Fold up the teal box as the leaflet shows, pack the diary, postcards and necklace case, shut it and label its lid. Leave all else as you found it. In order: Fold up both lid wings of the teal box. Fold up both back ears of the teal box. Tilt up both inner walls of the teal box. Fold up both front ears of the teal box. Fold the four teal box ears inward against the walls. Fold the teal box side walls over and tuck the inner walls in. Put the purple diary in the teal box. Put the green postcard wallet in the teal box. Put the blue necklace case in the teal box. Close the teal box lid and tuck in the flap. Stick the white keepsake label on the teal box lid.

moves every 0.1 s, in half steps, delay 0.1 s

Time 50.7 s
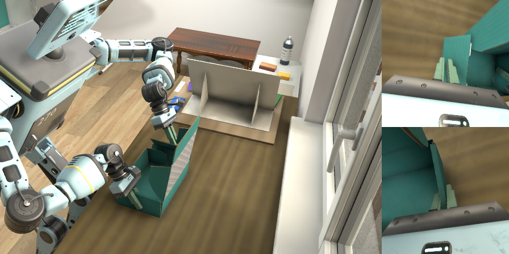C534 R478752489550585481465499406008e405708436 L504731554544584468458488410014e484678647

L482516458513490494535
L490526476509494498500
L494532487504498501526
L497538493e500514490
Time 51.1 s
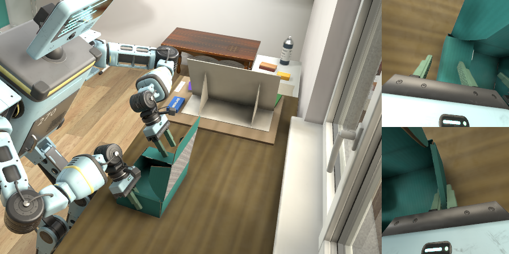C534 R478752488550585481465499406008e405708436 L500733545550585481466500406063e489680629

L497540495e499514494
L497540495
L498540491500500500479
L499538496
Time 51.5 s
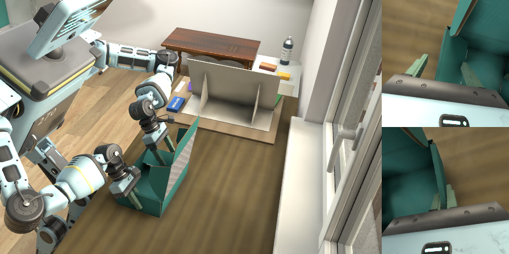C534 R478752489550585481465499406008e405708436 L499741543550585482466500406081e489683627

L502534502500500500472
L504530509
L506522511500500498473
L506516513
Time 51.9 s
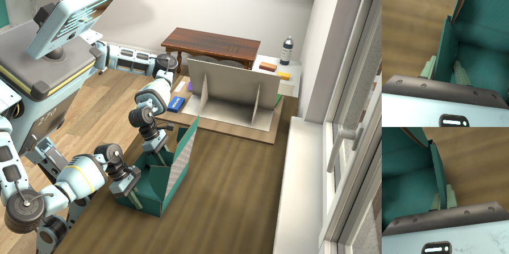C534 R478752489550585481465499406008e405708437 L499748543549585481466499406044e488688627

L505514515502500502490
L502514511502500502492
L504512509
L503508507
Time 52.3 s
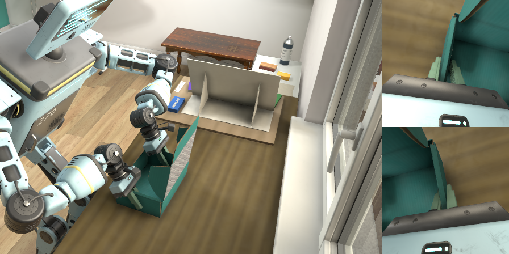C534 R478752489550584481465499406008e405708437 L500750545550585481465500406023e487689629

hold
hold
R500502500502500500510 L504504503500500500494
hold
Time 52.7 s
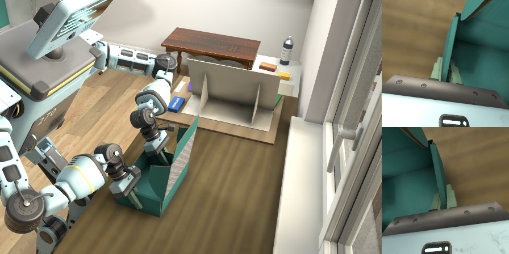C534 R478752489550584481465499406008e405708437 L500751546550585482466500406016e487689630

L502504500
hold
R500502498
R500502498500500500491
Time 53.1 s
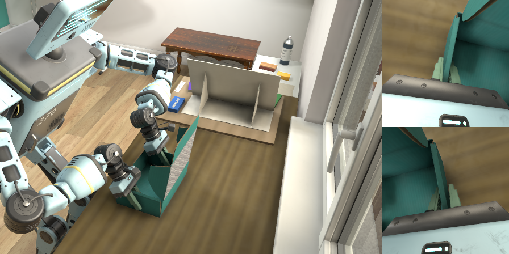C534 R477752489550585482466500406018e405708436 L500751546550585482466500406012e487689630

hold
hold
hold
hold
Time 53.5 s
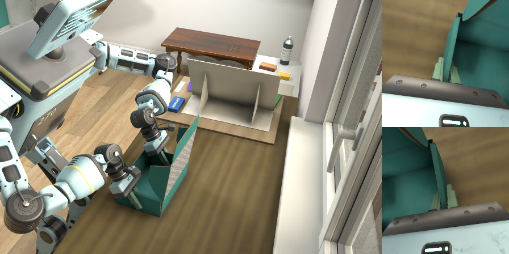C534 R477752489550585482465500406010e405708436 L500751546550585482466500406011e487689630

R500502498 L502504498
R500512498 L500514498e500500498
R500522498 L500524500
R500534498 L500534500
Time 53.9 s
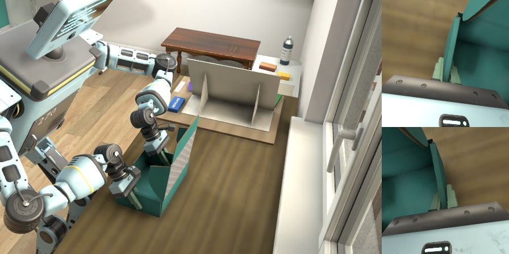C534 R477752489550585482465500406010e405708436 L500751546550585482466500406011e487688630

R500542500 L500542500
R500546500 L500548498
R502550500 L500550498500502500500
L502550498
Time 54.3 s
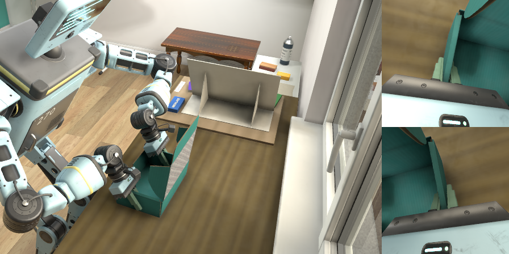C534 R477753489549585482465500406009e405708437 L500752546549585482466500406011e487689629

R502548498 L502548498
R504546499
R504542499 L504542499
R504522499e494502497 L504522499
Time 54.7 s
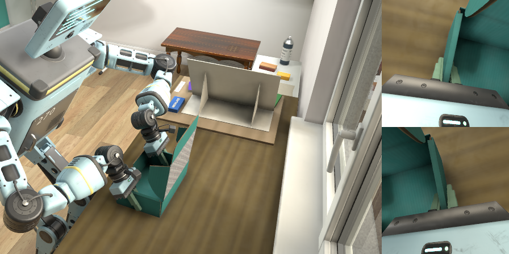C534 R477754489548586482465500406010e405709437 L500753547548586483466500406012e487689629

R504502499 L504502499
R505496497 L505498497
L505498497
hold
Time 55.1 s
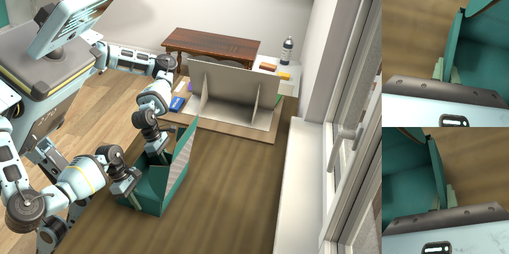C534 R477753489547586482465500406009e406707436 L500752546547586483466500406011e487689630

hold
L502500498499502496495
L502498498499502496495
L502498498499502496495
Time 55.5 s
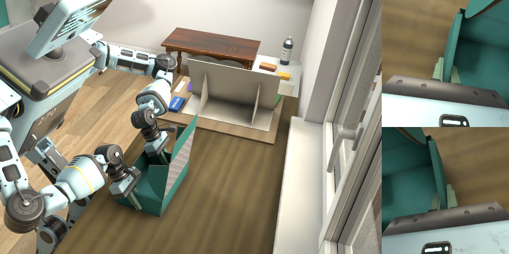C534 R477753489549586482465500406009e405707436 L500752547548586483466500406010e487689630

hold
L502502498498500498500
L502508498498500498510
R504514501 L502514498e501502496
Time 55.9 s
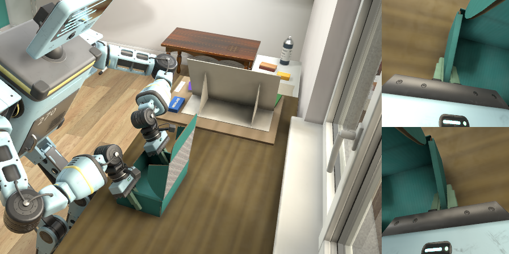C534 R477753489549585482465500406009e405707436 L500752546549585482465500406009e487689630

R504522501 L502522498
R502530502 L498532500500500498491
R500538502 L498538502
R500546502 L498544502
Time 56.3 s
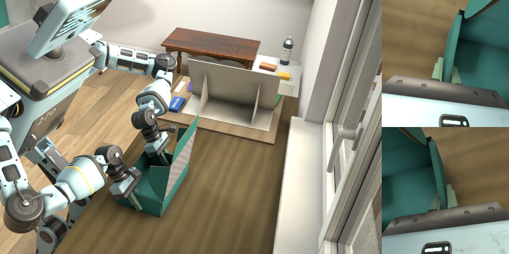C534 R478753489549585482465500406010e405708437 L500752546549585481465499406010e487689630

R500550502 L498550502
L498550500
R502548500
R502548500 L500548500
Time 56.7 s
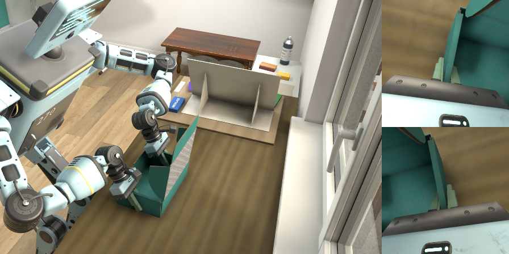C534 R477754489548586482465500406010e405708437 L500753546548586482466500406010e487689629

hold
hold
hold
hold
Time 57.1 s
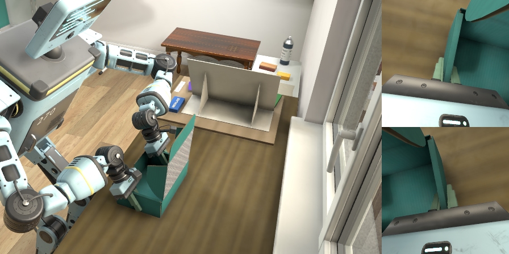C534 R477754489547586482465500406010e405708437 L500753546547587483466500406010e487689629

hold
hold
hold
R504542501 L502542500
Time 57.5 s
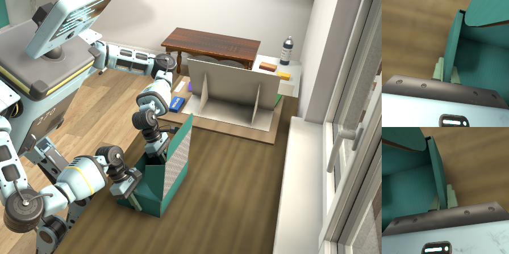C534 R477754489547586483465500406010e405708437 L500753546547587483466500406010e487689629

R502520500 L502520500
R504498503 L502498502
R503492517498502491500e507500507 L508494514496504491500e496492522
R502494535498506489500 L515494529496508491500
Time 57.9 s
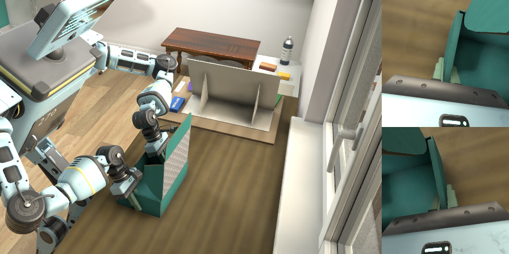C534 R477754489546587482465500406010e405708437 L500752547547587483465500406010e487689630

R496498554497510493500 L517500548497512493497
R494502566499512496500 L521502561499514496500
R494502572498514498500 L524504568500514498500
R495502570498514498500e543520563 L525504570500516498495e473480580
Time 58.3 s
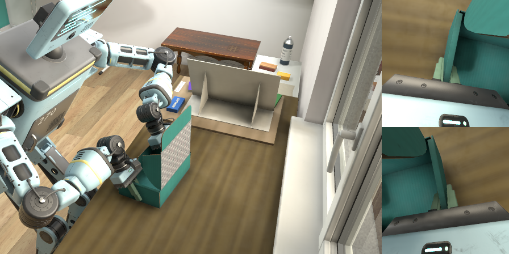C534 R476753501547585478458500409009e412712445 L504752557547585477457500410009e485686641

R493502568500512498500e539518562 L523504570500516500500e467478577
R494504566500512500500e534518566 L525504572500516500500e463480576
R492504566500514500500e530518567 L525506572500518500500e457480575
R492504564498514498500 L527504574498518500500e453482575
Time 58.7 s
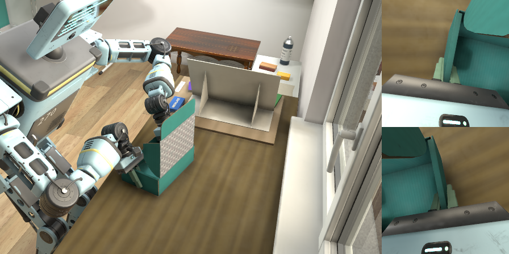C534 R475753518545585473449500414010e421716460 L508752570545585473447500415009e479682657

R492504562498514498500 L528504577498518500500e450484572
R493504560500512500500 L526506576498518500500e451482564
R493504558500512500500 L524506568500516500500
R492506553500512500500e515500558 L521506553500514500521
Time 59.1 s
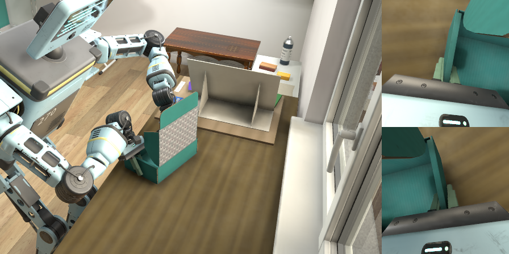C534 R474753534542585468440500420011e427719477 L512751583542585468439500421009e471678669

R494504544500510500500e518486542 L516506536
R497504536500508498520e516482532
R500502522e511488518
R500502508 L500502498498502500500
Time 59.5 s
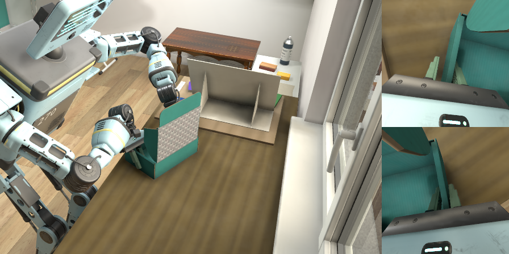C534 R473753543540585466435500424025e431717487 L514752589540585466435500424030e467677674

hold
hold
hold
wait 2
R496482501502500502500e518472493 L497480506502500502500
